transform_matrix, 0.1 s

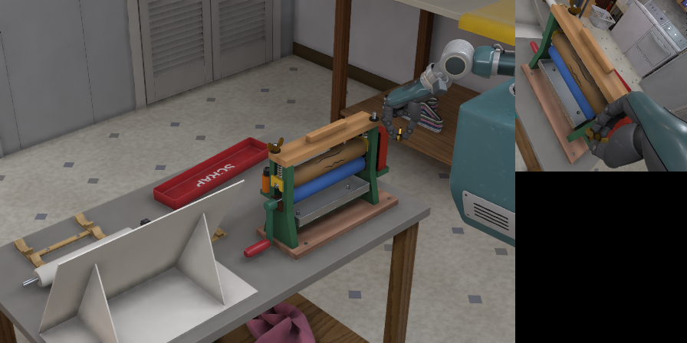R 509 -299 230, 1 0 -100, 89 46 1, 9, tips 15 34 124, 24 57 126, 6 58 125, -10 42 57, -22 42 52. Base. Camera -479 1069 1116, 63 -58 -51, -68 -73 -1
matrix: -0.460 0.888 0.014 0.509 0.888 0.460 -0.003 -0.299 -0.009 0.011 -1.000 0.230; gripper: 0.009; thumb: 0.015 0.034 0.124; index: 0.024 0.057 0.126; middle: 0.006 0.058 0.125; ring: -0.010 0.042 0.057; little: -0.022 0.042 0.052
base: 0.000 0.000 0.000

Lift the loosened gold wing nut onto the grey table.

matrix: -0.365 0.931 0.013 0.495 0.931 0.365 -0.003 -0.305 -0.008 0.010 -1.000 0.177; gripper: 0.000; thumb: 0.016 0.042 0.122; index: 0.023 0.054 0.124; middle: 0.006 0.054 0.123; ring: -0.011 0.043 0.056; little: -0.022 0.042 0.051
